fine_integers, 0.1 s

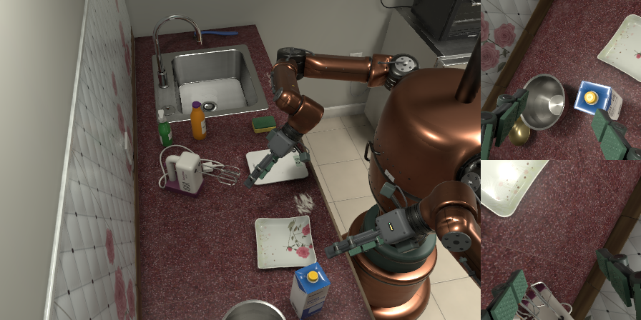R 625 -6 237, 58 14 -80, 55 67 51, 90. L 495 358 378, 62 -18 -76, -78 -23 -58, 84. Camera 813 777 1231, -12 -65 -75, -98 19 -1
62540,-559,23732,9880,23843,4970,8990,49522,35763,37779,-20789,17452,-9090,8355

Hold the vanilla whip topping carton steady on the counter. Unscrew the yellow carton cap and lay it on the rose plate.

61176,4431,23798,11954,24838,8441,10584,49730,34909,35341,-16732,21485,-6818,6762
